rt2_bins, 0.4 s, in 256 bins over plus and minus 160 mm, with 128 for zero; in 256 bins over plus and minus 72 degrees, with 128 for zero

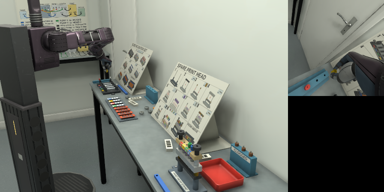R 570 67 85, 0 0 -100, 100 -3 0, 0, tips 13 33 104, 13 52 105, 6 37 54, -8 34 50, -18 33 44. Base. Camera -724 -1443 559, 71 63 -33, 66 -75 -3

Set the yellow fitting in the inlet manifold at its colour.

0 116 128 169 128 128 156 255 128 128 128 128 128 128 128 129 128 128 129 127 128 129 128 128 128 128
